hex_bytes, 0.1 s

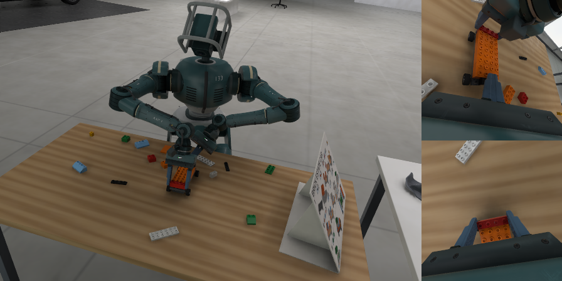R -70 772 975, -9 92 -38, -97 1 23, 63. L -30 755 1119, -56 61 -55, -83 -42 37, 0. Base. Camera 828, 4 50 86, 100 -7 0

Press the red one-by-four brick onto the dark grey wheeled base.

7E980782080080080084F7FF7FE804800800800FEA800800800
